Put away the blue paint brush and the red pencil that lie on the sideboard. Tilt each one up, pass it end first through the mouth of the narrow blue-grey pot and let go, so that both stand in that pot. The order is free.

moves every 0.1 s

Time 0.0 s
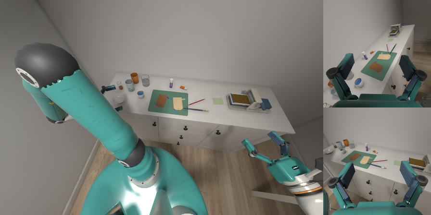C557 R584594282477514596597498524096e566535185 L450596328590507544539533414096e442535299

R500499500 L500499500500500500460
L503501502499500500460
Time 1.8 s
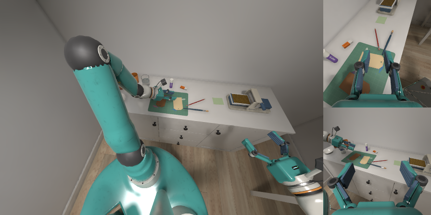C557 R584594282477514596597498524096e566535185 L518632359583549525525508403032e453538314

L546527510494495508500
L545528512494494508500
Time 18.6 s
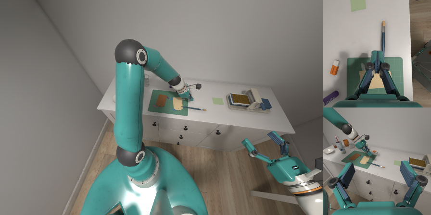C557 R584594282476514596597498524096e566535185 L547643363557582507481522404000e476546327

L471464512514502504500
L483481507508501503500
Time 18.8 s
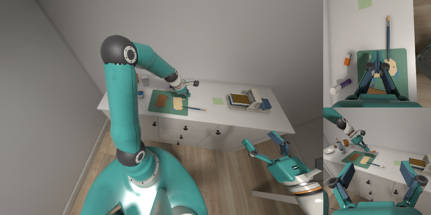C557 R584594282476514596597498524096e566535185 L541636366556582514479530407000e470541321

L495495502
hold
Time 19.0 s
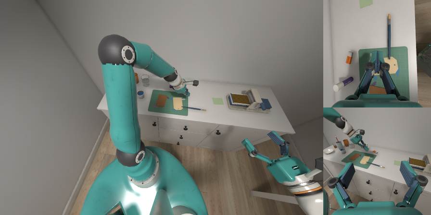C557 R584594282476514596597498524096e566535185 L541636366555582515479531407000e469540320

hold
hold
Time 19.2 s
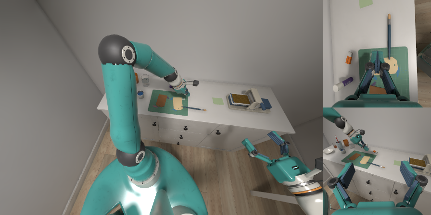C557 R584594282476514596597498524096e566535185 L541636366555582514479530407000e469540320

L500501499498500499538
L501504499496500499500
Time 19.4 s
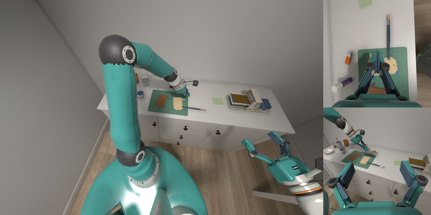C557 R584594282476514596597498524096e566535185 L541636365556582513479529407000e469541320

L501510498493499498500
L502515496490499497500
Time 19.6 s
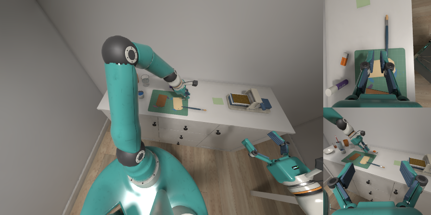C557 R584594282476514596597498524096e566535185 L541639365557582508480523405020e470542322

L503520496488500497500
L504523495488500497500
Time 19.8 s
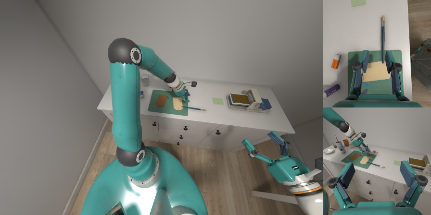C557 R584594282477514596597498524096e566535185 L542644364559581501481515403038e472545326

L505524495488499497500
L506522495489499498500
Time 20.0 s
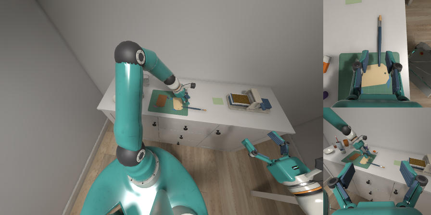C557 R584594282477514596597498524096e566535185 L544650363560580494482507402038e474549330

L505516497492500498500
L504509498495500499500
